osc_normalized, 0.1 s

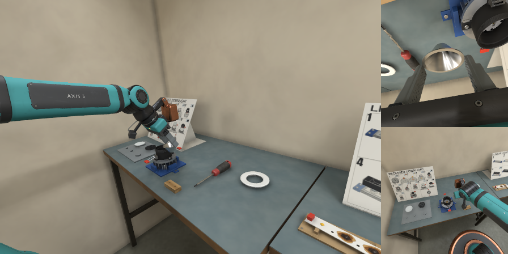R 462 140 149, 52 4 -85, -10 100 -1, 61. Camera 175 -485 399, 51 81 -28, 83 -55 -11

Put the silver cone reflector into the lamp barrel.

[0.007, 0.125, 0.008, 0.000, 0.000, 0.000, -0.09]
